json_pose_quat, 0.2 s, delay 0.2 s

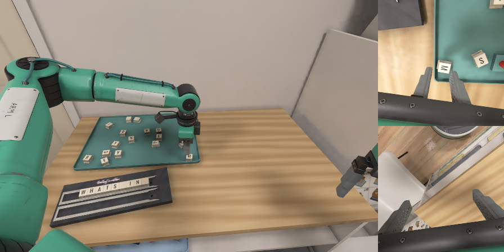R 455 -212 230, 0 0 -100, 0 100 0, 110. L 575 250 74, -1 0 -100, 93 36 -1, 32. Base. Head 25 38. Camera 134 36 556, 72 33 -61, 42 -91 0
{"right": {"position": [0.455, -0.212, 0.230], "rotation": [0.001, 0.000, -1.000, 0.000], "gripper": 0.110}, "left": {"position": [0.575, 0.250, 0.074], "rotation": [0.003, -0.565, -0.825, 0.002], "gripper": 0.032}, "base": [0.000, 0.000, 0.000], "head": [0.435, 0.655]}

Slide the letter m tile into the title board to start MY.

{"right": {"position": [0.454, -0.212, 0.231]}, "left": {"position": [0.585, 0.246, 0.072], "rotation": [0.001, -0.572, -0.820, -0.003]}, "head": [0.433, 0.655]}
